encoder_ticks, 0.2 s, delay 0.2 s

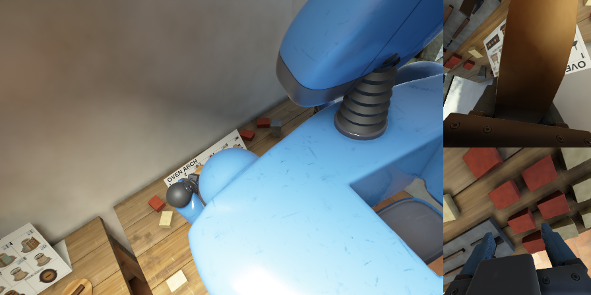R joints 20 18 90 0 -107 -10, 512 -372 181, 0 0 -100, -17 -99 0, 78. L joints 29 -5 144 38 -110 -45, 418 251 363, 56 -36 -75, 61 78 9, 49. Torso joints 816. Base. Camera -191 292 1194, 65 -16 -74, -41 -90 -16
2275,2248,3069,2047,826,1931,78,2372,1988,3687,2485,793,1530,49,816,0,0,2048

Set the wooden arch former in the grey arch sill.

2277,2247,3071,2047,825,1930,78,2164,2015,3657,2434,826,1536,32,816,0,0,2048
